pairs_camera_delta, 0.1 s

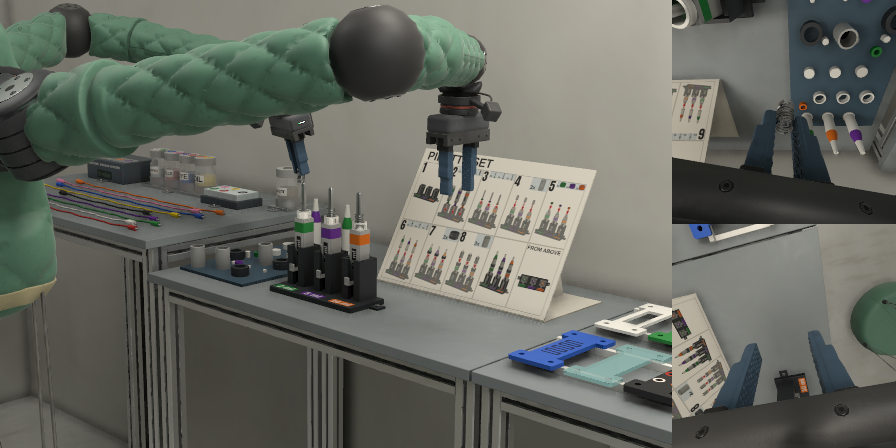R 203 -64 1862, 0 98 21, -71 14 -69, 46. L -74 -118 2339, 21 92 32, -48 -19 86, 16. Camera 591, 0 -98 -20

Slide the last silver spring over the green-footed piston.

R: position x=+0 y=+0 z=+0 | L: position x=+4 y=-14 z=-53 rotation rx=-0.2 ry=+0.0 rz=+0.0 grip=-16
